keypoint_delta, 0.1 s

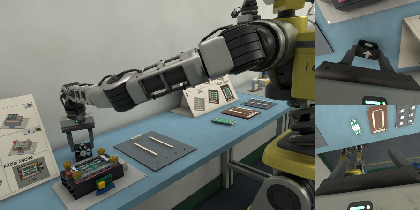R 393 66 1056, 0 100 0, 75 0 66, 110. L -309 375 793, 0 100 0, -97 0 -26, 59. Base. Camera 428, -2 28 96, 100 7 0

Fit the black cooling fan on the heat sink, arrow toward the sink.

L501488500511500502489500497 B500500500
